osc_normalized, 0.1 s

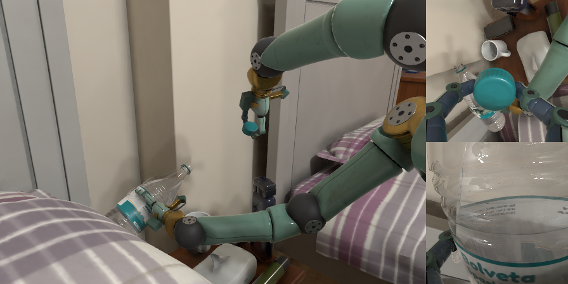R 643 -305 212, 67 -74 4, -25 -28 -93, 78, tips 0 -30 97, 0 59 89. L 399 -232 411, 10 -48 -87, -34 80 -49, 24, tips 0 16 95, 0 -19 96. Camera 504 416 605, -4 -95 -32, -100 4 0

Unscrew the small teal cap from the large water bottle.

[0.000, 0.000, 0.000, 0.000, 0.000, 0.000, -0.51, 0.000, 0.000, 0.000, 0.000, 0.000, 0.000, 0.000, 0.000, 0.000, 0.000, 0.000, 0.000, 0.78, 0.000, 0.000, 0.000, 0.000, 0.000, 0.000]
